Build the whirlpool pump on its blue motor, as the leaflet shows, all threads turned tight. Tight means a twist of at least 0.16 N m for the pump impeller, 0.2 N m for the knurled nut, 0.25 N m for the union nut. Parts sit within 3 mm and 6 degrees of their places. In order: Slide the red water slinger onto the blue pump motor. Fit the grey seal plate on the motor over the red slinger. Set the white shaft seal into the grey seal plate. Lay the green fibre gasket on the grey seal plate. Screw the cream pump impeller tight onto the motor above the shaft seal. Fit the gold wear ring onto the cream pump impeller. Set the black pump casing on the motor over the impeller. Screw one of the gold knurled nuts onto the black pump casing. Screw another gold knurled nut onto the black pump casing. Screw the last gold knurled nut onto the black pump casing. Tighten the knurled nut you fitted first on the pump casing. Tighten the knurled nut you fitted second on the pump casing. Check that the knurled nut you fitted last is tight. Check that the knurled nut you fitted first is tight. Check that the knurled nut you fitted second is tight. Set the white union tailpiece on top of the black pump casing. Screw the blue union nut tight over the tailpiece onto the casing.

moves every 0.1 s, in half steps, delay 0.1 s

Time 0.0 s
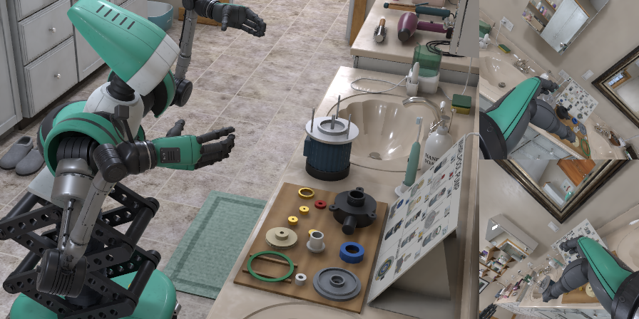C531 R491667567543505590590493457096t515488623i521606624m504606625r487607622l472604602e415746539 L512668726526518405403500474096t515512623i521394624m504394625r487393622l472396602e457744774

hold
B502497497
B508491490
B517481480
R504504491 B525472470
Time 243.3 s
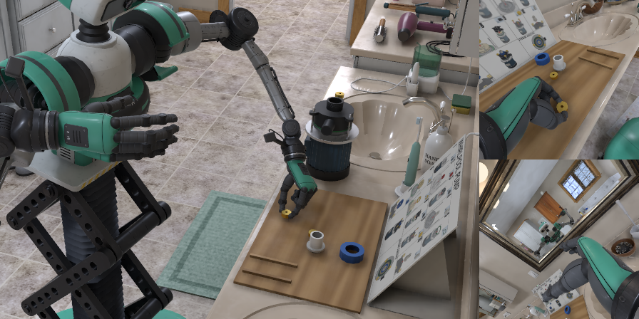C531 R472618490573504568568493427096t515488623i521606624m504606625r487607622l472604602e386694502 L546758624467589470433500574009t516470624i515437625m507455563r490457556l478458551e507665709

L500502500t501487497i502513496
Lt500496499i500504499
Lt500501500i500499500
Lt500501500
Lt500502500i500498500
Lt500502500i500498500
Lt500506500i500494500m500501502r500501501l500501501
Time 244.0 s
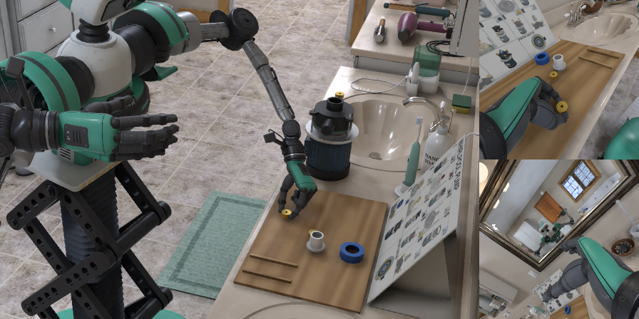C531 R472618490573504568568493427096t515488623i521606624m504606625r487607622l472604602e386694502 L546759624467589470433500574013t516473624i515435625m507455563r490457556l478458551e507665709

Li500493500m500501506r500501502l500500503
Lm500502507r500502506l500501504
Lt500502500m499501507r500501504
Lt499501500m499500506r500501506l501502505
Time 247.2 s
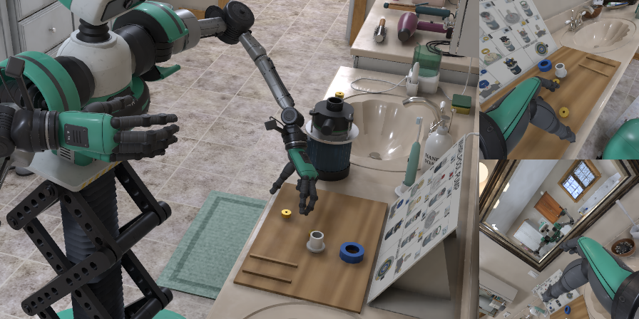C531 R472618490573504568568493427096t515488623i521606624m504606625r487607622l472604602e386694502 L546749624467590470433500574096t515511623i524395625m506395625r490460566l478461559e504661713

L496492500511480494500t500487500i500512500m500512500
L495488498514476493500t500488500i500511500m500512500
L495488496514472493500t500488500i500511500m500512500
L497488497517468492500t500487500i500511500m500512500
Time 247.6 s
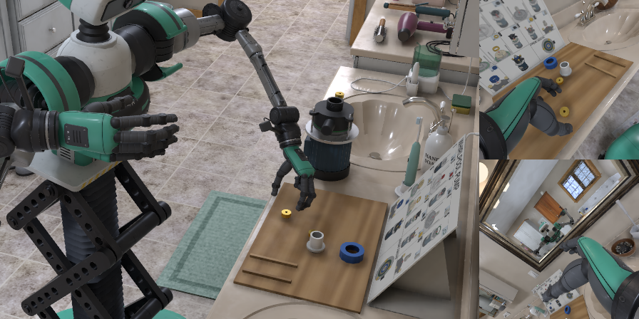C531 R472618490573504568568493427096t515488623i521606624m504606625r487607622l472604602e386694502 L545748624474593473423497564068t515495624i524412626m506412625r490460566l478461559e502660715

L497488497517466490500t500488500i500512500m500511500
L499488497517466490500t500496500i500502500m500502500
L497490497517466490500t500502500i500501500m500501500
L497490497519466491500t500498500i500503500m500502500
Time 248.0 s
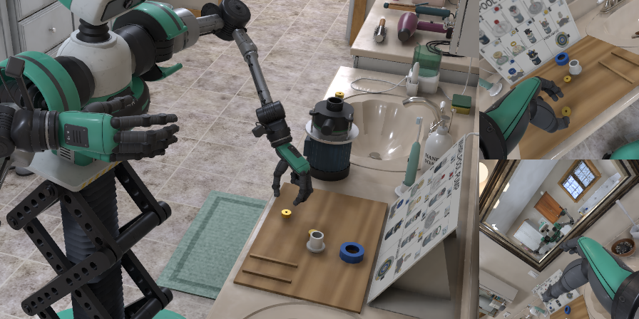C531 R472618490573504568568493427096t515488623i521606624m504606625r487607622l472604602e386694502 L545746623486597480409496542044t515482624i524423626m506424625r490460566l478461559e503660714

L497492497520466489500t501491499i499507499m500506499
L497496497519466491500t500499500i500502500m500501500
L497502497519466491500t500499500i500502500m500501500
L497508497518468493500i500499500e542508453
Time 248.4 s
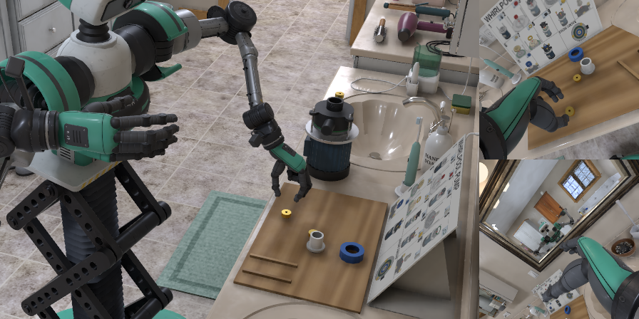C531 R472618490573504568568493427096t515488623i521606624m504606625r487607622l472604602e386694502 L545744623496600491402498518037t515479624i524427625m506427625r490460566l478461559e509662708

L496518498514476493500
L498526499509486495500
L496524500
L500510500
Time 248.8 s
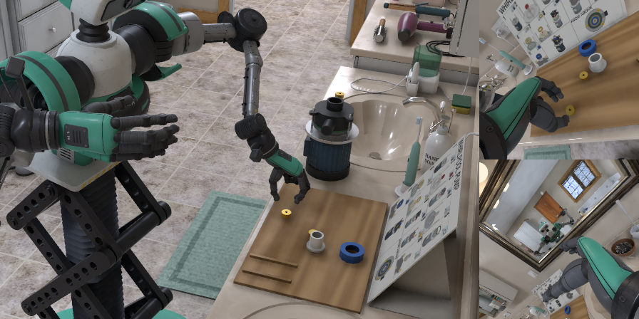C531 R472618489573504568568493427096t515488623i521606624m504606625r487607622l472604602e386694502 L545748623501600499400501504037t515479624i523427625m506427625r490460566l478461559e514663702

hold
hold
L499514497502500501500
L497528497
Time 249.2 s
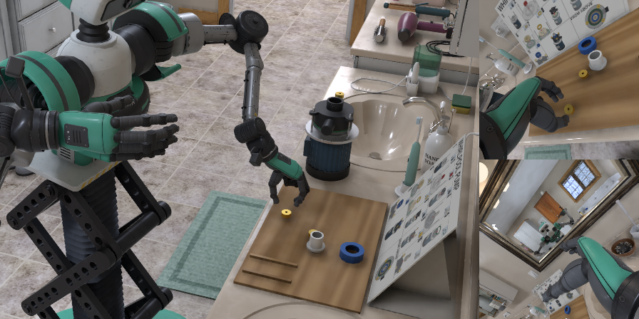C531 R472618490573504568568493427096t515488623i521606624m504606625r487607622l472604602e386694502 L545749623501600499400501503037t515479624i523427625m506427625r490460566l478461559e515664701

L497534497
L498530499
L500524500
L500518500
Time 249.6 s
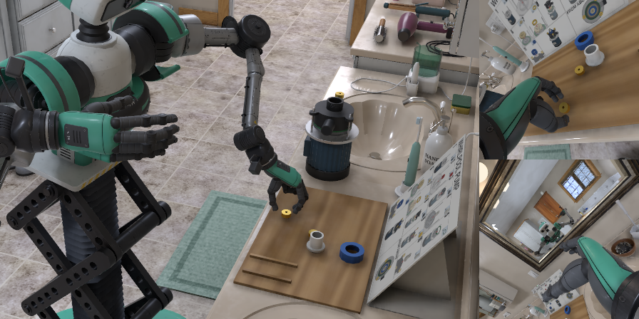C531 R472618490573504568568493427096t515488623i521606624m504606625r487607622l472604602e386694502 L544756622501600500400501503037t515479624i523427625m506427625r490460566l478461559e516667698

hold
L500502500
hold
hold
hold
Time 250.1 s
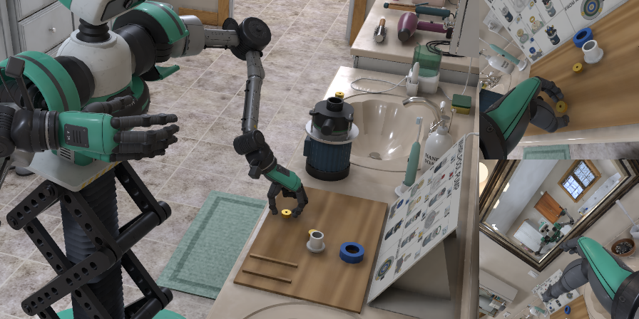C531 R472618490573504568568493427096t515488623i521606624m504606625r487607622l472604602e386694502 L544758622501600500400501503037t515479624i523427625m506427625r490460566l478461559e516667698

Lt500497500i500502500m500502500
Lt500495500i500504500m500504500
Lt500495500m500504500
Lt500496500i500504500m500504500
Lt500496500i500504500m500504500
Lt500496500i500504500m500504500
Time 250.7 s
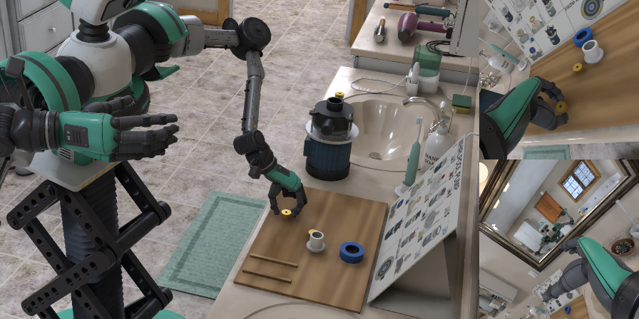C531 R472618490573504568568493427096t515488623i521606624m504606625r487607622l472604602e386694502 L544758622501600500400501503027t515474624i523432625m506432625r490460566l478461559e516667698

Lt500496500i500504500m500504500
Lt500496500i500504500m500505500
Lt500501500i500504500m500499500
Li500504500m500499500
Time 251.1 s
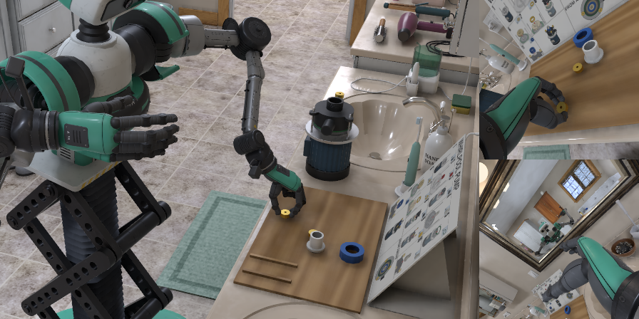C531 R472618490573504568568493427096t515488623i521606624m504606625r487607622l472604602e386694502 L544758622501600500400501503020t515471625i523436625m506435626r490460566l478461559e516667698

Lt500498499i500500499m500502499
Lt501489497i500502499m500506498r500500499l501500499
Lt501485496i499504499m500507498r500500497l501499497
Lt501488497
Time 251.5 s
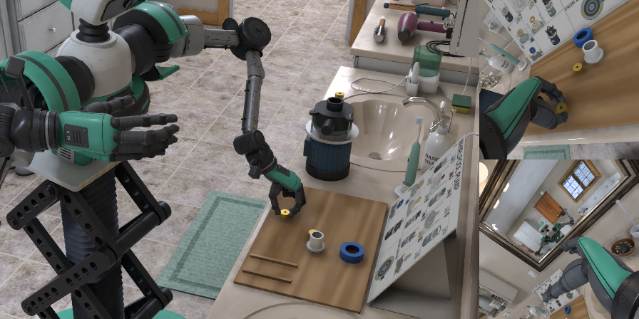C531 R472618490573504568568493427096t515488623i521606624m504606625r487607622l472604602e386694502 L544758622501600500400501503019t516470624i524437625m506436625r490460565l479461559e516667698

L500498500t500488497i499506499m500507498r500500497
L500490500t500486496i499507498m500509497r500500497l500500498
L500478500l500500498
L500460500t501485496r500500497l500499498
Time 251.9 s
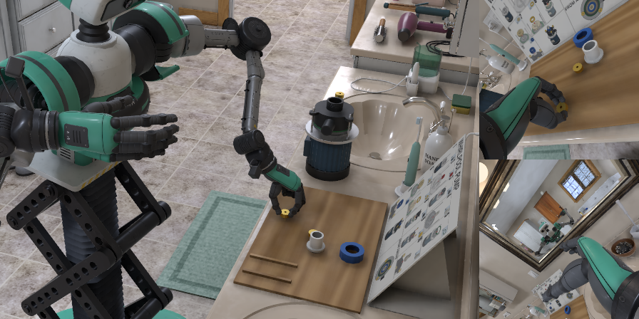C531 R472618490573504568568493427096t515488623i521606624m504606625r487607622l472604602e386694502 L544757623501600500400501503017t516469624i524438625m506436626r490460562l479460556e516667698

L500450500t501484495r500499497l500499498
L500450500m499509496l500499498e494478513
L500458500t501483495r500499498l500499498
L500476500i499507497m499510496r500499498l500499498
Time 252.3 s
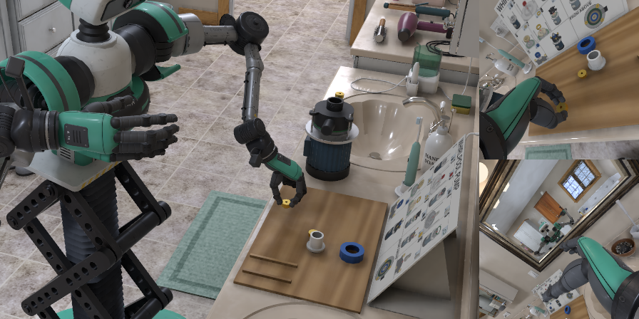C531 R472618490573504568568493427096t515488623i521606624m504606625r487607622l472604602e386694502 L544748623501600500400501503017t516469624i524438625m506436626r490459558l478459553e515664701

L500492500
L500498500t501482494m500510496r499499499
Lr499499499
L500496500i499508498
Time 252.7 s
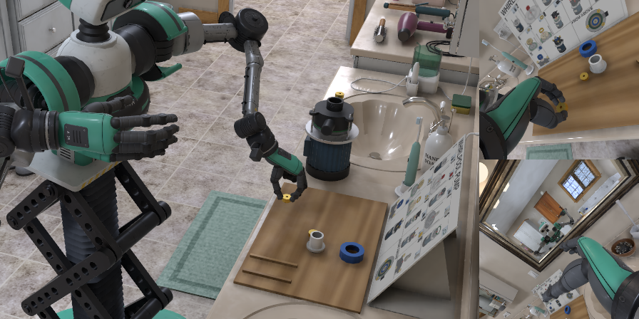C531 R472618490573504568568493427096t515488623i521606624m504606625r487607622l472604602e386694502 L544745622501600500400501503017t516469624i524438625m506436625r490458556l478458551e514663702

L503482503t501481494m500511496
L509462510
L525444528t501480493i498508497
L539436546500502500500m500512495
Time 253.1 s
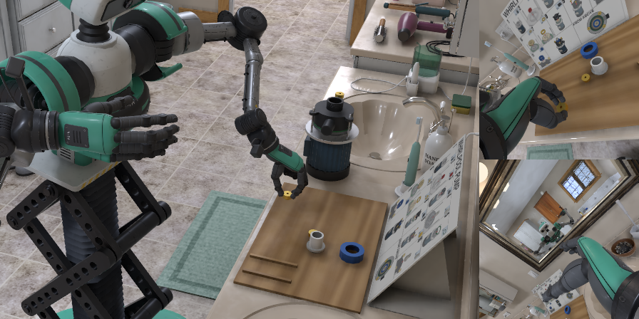C531 R472618490573504568568493427096t515488623i521606624m504606625r487607622l472604602e386694502 L546740624501600500400501503017t516469624i524438625m506436626r490458556l478458551e511660706

L548432556502504501500i498509497
L549430558
L550428559501502498500
L552428560501502498500
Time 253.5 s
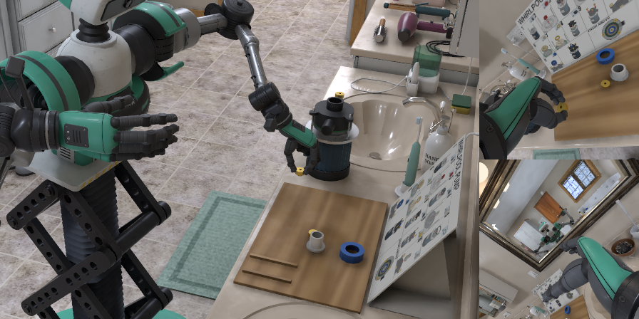C531 R472618490573504568568493427096t515488623i521606624m504606625r487607622l472604602e386694502 L554728634500600501400500505017t516469624i523438625m507436625r490458556l478458551e504657714

L552428560500504500500
L550428559500504500500
L552430560
L553434563503502499500
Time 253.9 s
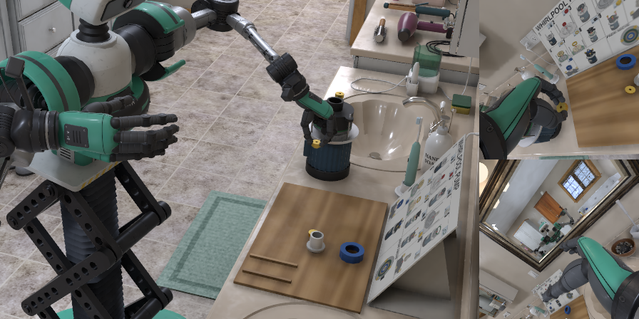C531 R472618490573504568568493427096t515488623i521606624m504606625r487607622l472604602e386694502 L564713646501600501400501508017t516469624i523438625m507436625r490458556l478458551e494656721

L556442566503504499500
L561450570
L565466575500502500500
L565482576501502498500
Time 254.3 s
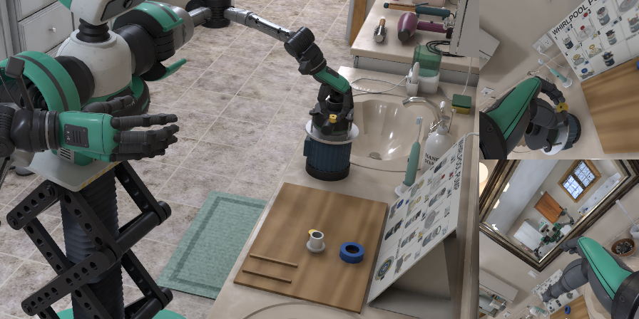C531 R472618490573504568568493427096t515488623i521606624m504606625r487607622l472604602e386694502 L575701659502600502400501510017t516469624i523438625m507436625r490458556l478458551e491655723

L555498568501502498500
L544508554501502498500
L526520531
L511526514
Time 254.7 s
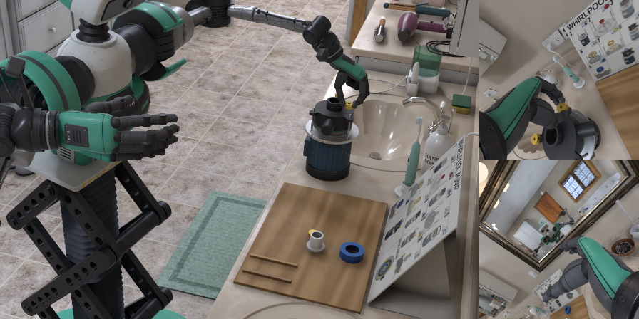C531 R472618490573504568568493427096t515488623i521606624m504606625r487607622l472604602e386694502 L587700673502600502401502511017t516469624i523438625m507436625r490458556l478458551e491655723

L501518503
L500506500
hold
hold
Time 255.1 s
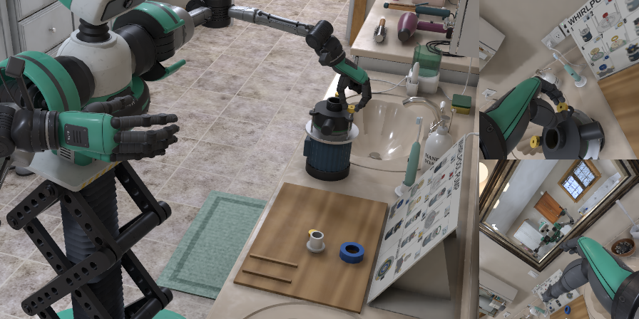C531 R472618490573504568568493427096t515488623i521606624m504606625r487607622l472604602e386694502 L588703675502600502401502511017t516469624i523438625m507436625r490458556l478458551e491655723

L498506499
L498512499
L497516501
L497514501500504500500
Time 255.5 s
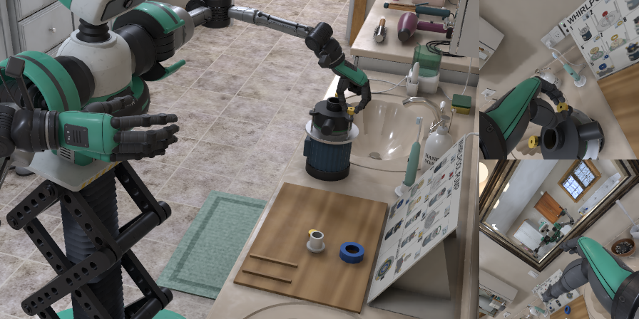C531 R472618490573504568568493427096t515488623i521606624m504606625r487607622l472604602e386694502 L588705675503600502401502511017t516469624i523438625m507436625r490458556l478458551e491655723

L498508499500520500500
L500504500500540500500
L498500499499564502500
L497500501499580502500
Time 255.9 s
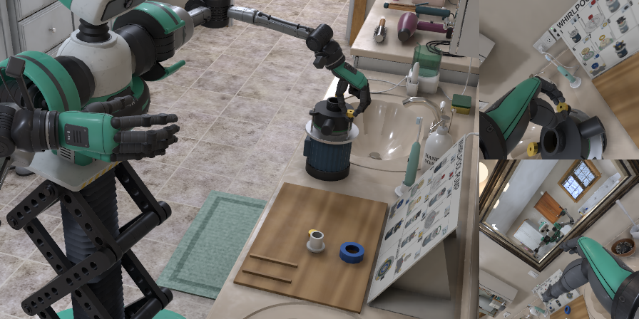C531 R472618490573504568568493427096t515488623i521606624m504606625r487607622l472604602e386694502 L588707675503600502405502530016t516469624i523438625m507436625r490458556l478458551e490655723

L498502499500590500500
L498502499500594500500
L498500499500596500500
L498500499500598500500
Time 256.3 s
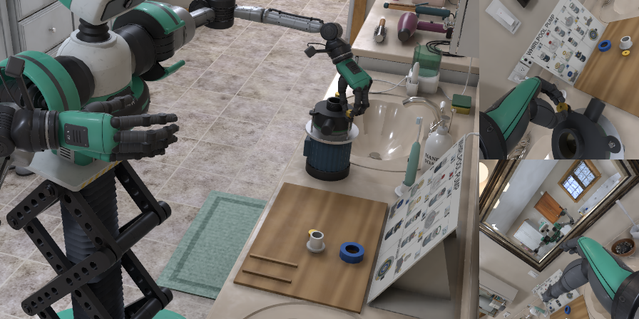C531 R472618490573504568568493427096t515488623i521606624m504606625r487607622l472604602e386694502 L588707675503600500447502585016t516469624i523439625m507436625r490458556l478458551e496655719

L498500499500600500500
L498500499499602502500
L498498499501600503500t500480493i499508497m499512494e588496410
L498498499502600501500
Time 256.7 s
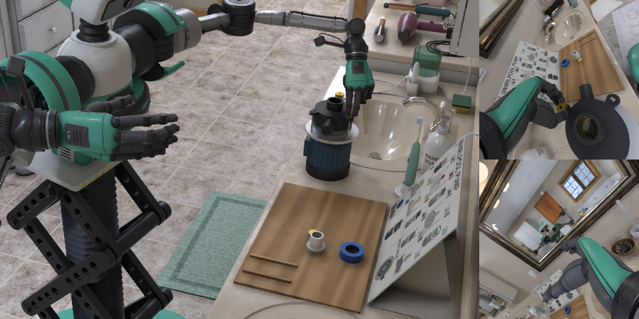C531 R472618490573504568568493427096t515488623i521606624m504606625r487607622l472604602e386694502 L588707675503600497514502599016t516469624i523439625m506437625r490458556l478458551e512655706

L498496499503572499500
L499496497502534501500
Lt499479493i499506498m500510495
L496498498502502501500
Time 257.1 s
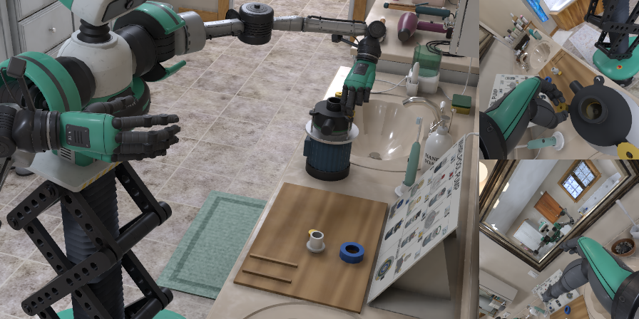C531 R473618490573504568568493427096t515488623i521606624m504606625r487607622l472604602e386694502 L588707675503600497545502589016t517470624i523439624m506438624r490458556l478458551e519655695

hold
Lt499481494m499509496
L500498500504498502500t499491498i500502500m500504499
L502500501505496504500t501500500i500499500m500499500
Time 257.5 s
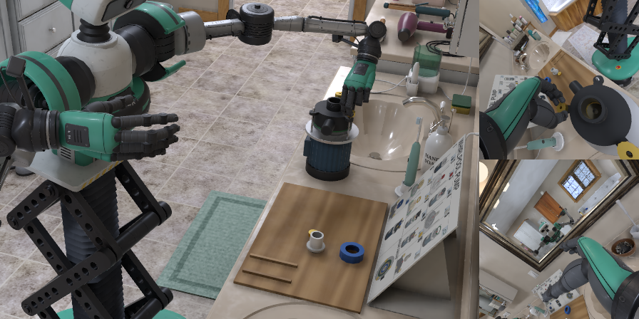C531 R472618490573504568568493427096t515488623i521606624m504606625r487607622l472604602e386694502 L588707675502600497546501589017t516470624i523440624m506437624r490458556l478458551e519655695

L502500501505492502500t500501500i500499500
L501502503504486502500t500502500i500498500m500499500
L501502503502456501500t500502500i500498500m500498500
L499502502500418500500t500504500i500496500m500496500
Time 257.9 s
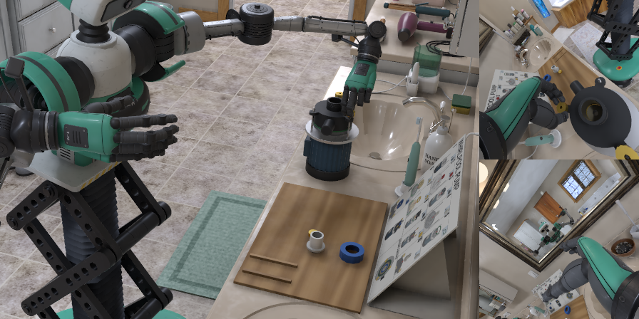C531 R472618489573504568568493427096t515488623i521606624m504606625r487607622l472604602e386694502 L588707675501600500538500592021t516472625i524437625m506435625r490458556l478458551e520655694

L497502503499390497500t499504500i500494500m500495500r500500503l501502502
L497498501499382497500i500494500m500497500r500501504l500501502
L496498498497386497500i500496500r500502507l501502506
L500498496497392497500i500499500r500500504l500501504
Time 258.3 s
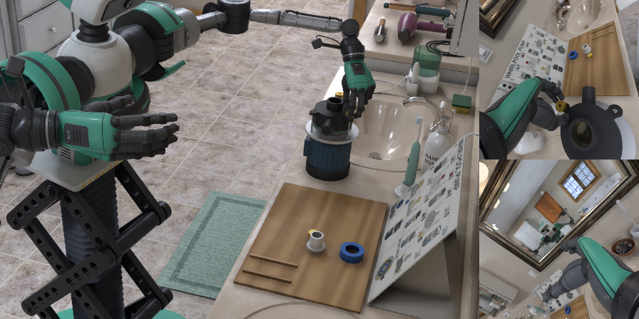C531 R472618490573504568568493427096t515488623i521606624m504606625r487607622l472604602e386694502 L588707676500600501466499594031t516476625i524431625m506431625r490458559l478459553e504655713

L500498496499396497500r500500504
L499498497499400497500r500500502l500500502
L501498498499404497500r500500502
L501498498499404497500r500500502
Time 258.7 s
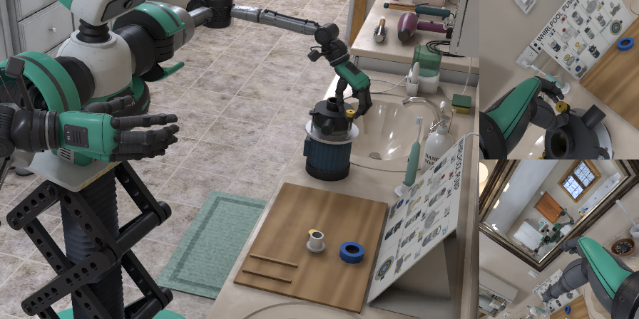C531 R472618490573504568568493427096t515488623i521606624m504606625r487607622l472604602e386694502 L588707675500600500412500548031t516476625i524430625m506431625r490459564l478461557e492655722

L501496498499402497500l501500502
L501498498501398498500r500501501
L503498499503390499500
L503500499503384499500
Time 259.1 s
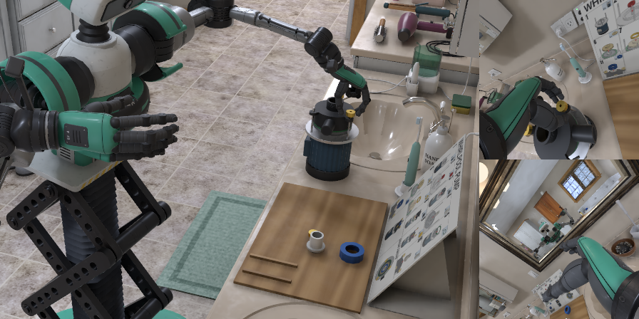C531 R472618490573504568568493427096t515488623i521606624m504606625r487607622l472604602e386694502 L588707675500600499402500481031t516476625i524430625m506431625r490459566l479461559e493654722

L504498500503382499500e578502442
L504498500502382501500
L503494497502382501500e583494416
L502500496502382501500
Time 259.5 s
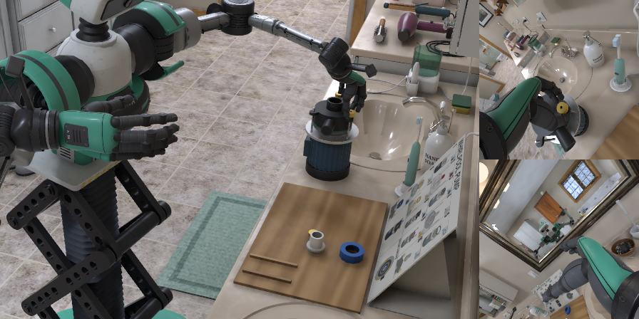C531 R472618490573504568568493427096t515488623i521606624m504606625r487607622l472604602e386693502 L589707675501600498448499415031t516476625i524430625m506431625r490460566l479461560e507655711

L503496497502382501500
L499500497502406501500
L499500497501450503500
hold
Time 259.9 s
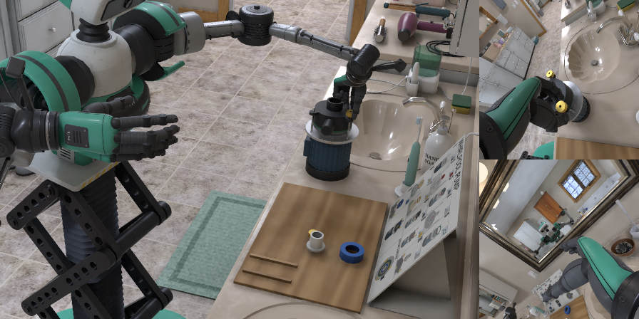C531 R472618489573504568568493427096t515488623i521606624m504606625r487607622l472604602e386694502 L589707674502600499516499401031t516476625i524430625m506431625r490460566l479461560e519656695

L497498501
hold
hold
L499500502t499494500i500503501m500504501
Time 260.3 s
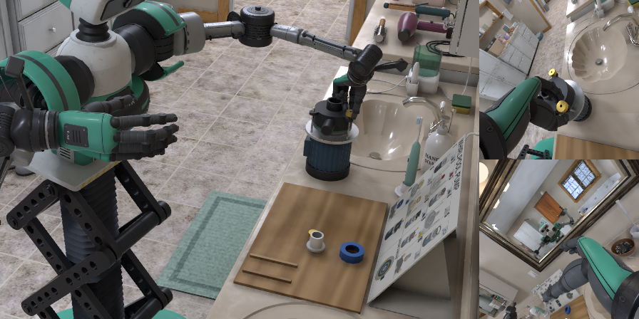C531 R472618490573504568568493427096t515488623i521606624m504606625r487607622l472604602e386694502 L588707674501600499518499402031t516476625i524430625m506431625r490460566l479461560e520656693

L500500504501504503500
L498500504501506503500i500504500m500505500
L499498502500510500500t500495500i500506500m500506500
L500498500500518500500t500500499i500506500m500506500
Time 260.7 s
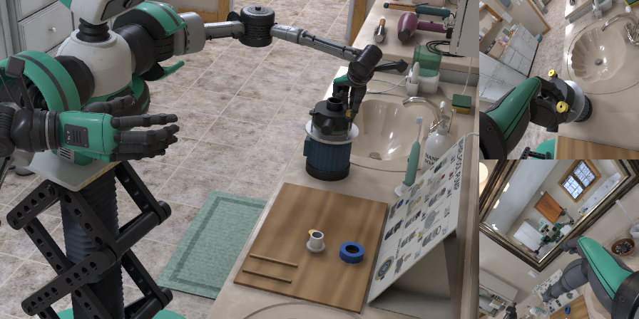C531 R472618490573504568568493427096t515488623i521606624m504606625r487607622l472604602e386694502 L588707675500600500514500401021t515471625i524435626m506435626r490460566l479461560e520656694

L500500500500530500500i500506500m500501500
L498500499500562500500t500495499i499502499m500503498e470490548
L498500499497594501500t501486497i499505498m500506497r500500498l500500498
L497500501497612501500t502479494i498508497m500510496r500500497
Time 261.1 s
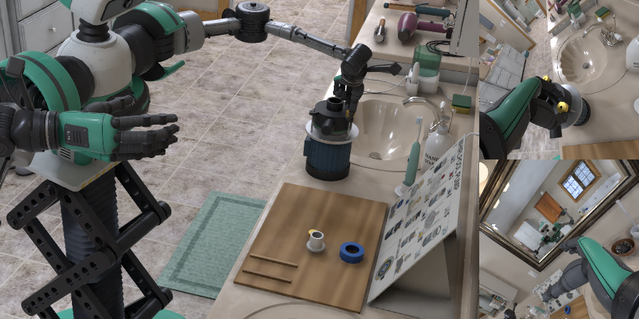C531 R472618490573504568568493427096t515488623i521606624m504606625r487607622l472604602e386694502 L588707675500600500474500404019t515471624i524437626m506437626r490460565l479461559e514655702

L497500501497614501500t502478493i498511497m500511496l501500497
L497502501498614499500t501479493r500500497
L498502499498614499500i499511496r500500497l501499498
L498502499497614501500l500500498
